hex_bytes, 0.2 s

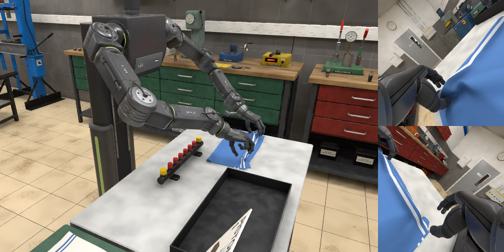R 212 534 991, 29 96 0, 96 -29 1, 37, tips 13 15 104, 20 64 105, 5 64 105, -8 34 55, -18 33 50. L 325 583 1264, 26 94 -22, -71 34 61, 31, tips 12 -19 104, 20 -62 106, 6 -64 105, -8 -34 53, -18 -33 48. Base. Camera 603, 0 40 92, 100 -1 0

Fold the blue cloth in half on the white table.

8008008008008008008A98008008008008008008008008008008008008008008008047E380480080080074F8098217FB800800800800800800800800800800800800800800800
